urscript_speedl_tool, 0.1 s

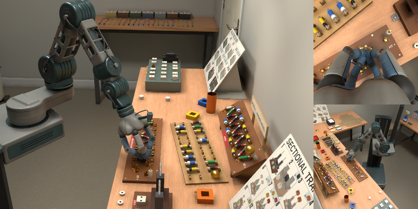R -37 746 1125, 39 89 -24, -91 32 -26, 6, tips 0 -12 157, 11 0 156, 0 13 157, -11 0 156. Base. Camera 794, 1 44 90, 100 -1 0

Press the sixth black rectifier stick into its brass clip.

speedl(in_tool([0.013, -0.076, -0.126, 0.02, -0.06, -0.08]), a=5)
rq_move(255)
set_thumb([0.000, 0.000, 0.000])
set_index([0.010, 0.000, 0.008])
set_middle([0.000, 0.017, 0.001])
set_ring([-0.010, 0.000, 0.006])
set_base([0.000, 0.000, 0.00])
